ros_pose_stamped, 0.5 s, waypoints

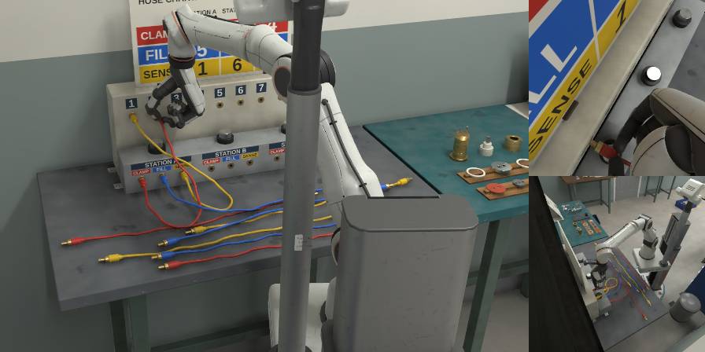R 609 457 171, -1 66 -75, 29 -71 -64, 0, tips 23 52 156, 26 78 156, 9 64 89, -14 61 80, -31 59 72. Base. Camera -1028 272 926, 87 -5 -49, -5 -100 2
pose: {position: {x: 0.6090, y: 0.4567, z: 0.1714}, orientation: {x: -0.925, y: -0.140, z: -0.046, w: 0.351}}
gripper: {position: 0.0000}
thumb: {thumb_x: 0.0232, thumb_y: 0.0517, thumb_z: 0.1555}
index: {index_x: 0.0261, index_y: 0.0780, index_z: 0.1562}
middle: {middle_x: 0.0092, middle_y: 0.0640, middle_z: 0.0890}
ring: {ring_x: -0.0144, ring_y: 0.0610, ring_z: 0.0795}
little: {little_x: -0.0314, little_y: 0.0590, little_z: 0.0724}
base: {forward: 0.0000, left: 0.0000, turn_left: 0.000}

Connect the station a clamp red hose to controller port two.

pose: {position: {x: 0.6166, y: 0.4594, z: 0.1745}, orientation: {x: -0.925, y: -0.140, z: -0.047, w: 0.351}}
thumb: {thumb_x: 0.0265, thumb_y: 0.0706, thumb_z: 0.1452}
index: {index_x: 0.0296, index_y: 0.0616, index_z: 0.1471}
middle: {middle_x: 0.0092, middle_y: 0.0640, middle_z: 0.0889}
ring: {ring_x: -0.0146, ring_y: 0.0614, ring_z: 0.0790}
little: {little_x: -0.0308, little_y: 0.0589, little_z: 0.0725}
base: {forward: 0.0000, left: -0.0001, turn_left: 0.000}
